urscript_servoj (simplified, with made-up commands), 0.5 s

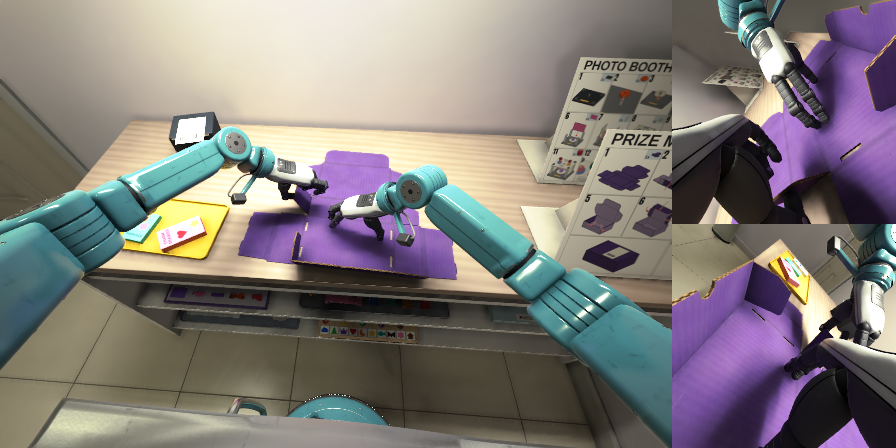R joints 51 15 -54 76 59 -58 -37, 531 -12 15, 11 0 -99, 26 97 3, 96, tips 15 -13 122, 21 106 124, 4 106 126. L joints 66 27 -68 59 103 -48 -75, 605 115 40, 21 -14 -97, -15 97 -17, 25, tips 16 -19 107, 17 -74 107, 6 -43 75. Torso joints 279. Base. Head 5 54. Camera 149 6 564, 58 5 -81, 8 -100 0
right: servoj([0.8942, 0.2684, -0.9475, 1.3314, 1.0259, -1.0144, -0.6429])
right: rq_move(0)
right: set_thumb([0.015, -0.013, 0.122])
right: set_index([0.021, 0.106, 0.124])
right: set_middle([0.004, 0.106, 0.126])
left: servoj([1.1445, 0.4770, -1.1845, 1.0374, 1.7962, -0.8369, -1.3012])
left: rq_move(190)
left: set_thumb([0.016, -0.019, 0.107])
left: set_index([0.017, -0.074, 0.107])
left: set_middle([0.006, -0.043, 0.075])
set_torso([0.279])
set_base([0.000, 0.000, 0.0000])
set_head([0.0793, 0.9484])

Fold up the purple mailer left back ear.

right: servoj([0.8807, 0.2580, -0.9539, 1.2852, 1.0452, -0.9947, -0.6877])
right: rq_move(19)
right: set_thumb([0.015, -0.007, 0.123])
right: set_middle([0.007, 0.108, 0.126])
left: servoj([1.1059, 0.3373, -1.1324, 0.9499, 1.8118, -0.8019, -1.3672])
left: rq_move(189)
left: set_thumb([0.017, -0.019, 0.106])
left: set_index([0.017, -0.075, 0.107])
left: set_middle([0.006, -0.044, 0.074])
set_torso([0.278])
set_base([0.000, 0.000, -0.0001])
set_head([0.0782, 0.9491])
